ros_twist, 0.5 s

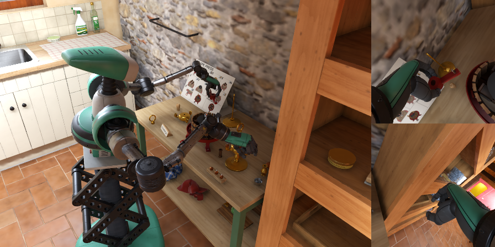R 555 -399 1061, 36 -21 -91, 79 -45 42, 18, tips 15 24 124, 15 70 126, 6 43 74, -10 40 66, -21 39 60. L 679 314 958, -1 1 -100, -100 9 1, 30, tips 15 -23 124, 24 -68 125, 7 -68 126, -10 -43 55, -22 -42 51. Base. Camera -3 -1305 1889, 25 80 -55, 95 -30 -1

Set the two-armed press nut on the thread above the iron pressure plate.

right_twist: {linear: {x: 0.000, y: 0.000, z: 0.000}, angular: {x: 0.00, y: 0.00, z: 0.00}}
right_gripper: {position: 0.018}
right_thumb: {thumb_x: 0.000, thumb_y: 0.000, thumb_z: 0.000}
right_index: {index_x: 0.000, index_y: 0.000, index_z: 0.000}
right_middle: {middle_x: 0.000, middle_y: 0.000, middle_z: 0.000}
right_ring: {ring_x: 0.000, ring_y: 0.000, ring_z: 0.000}
right_little: {little_x: 0.000, little_y: 0.000, little_z: 0.000}
left_twist: {linear: {x: -0.068, y: -0.097, z: 0.038}, angular: {x: 0.00, y: 0.00, z: 0.51}}
left_gripper: {position: 0.015}
left_thumb: {thumb_x: 0.000, thumb_y: 0.000, thumb_z: 0.000}
left_index: {index_x: 0.000, index_y: 0.000, index_z: 0.000}
left_middle: {middle_x: 0.000, middle_y: 0.000, middle_z: 0.000}
left_ring: {ring_x: 0.000, ring_y: 0.000, ring_z: 0.000}
left_little: {little_x: 0.000, little_y: 0.000, little_z: 0.000}
cmd_vel: {linear: {x: -0.001, y: 0.001}, angular: {z: 0.001}}
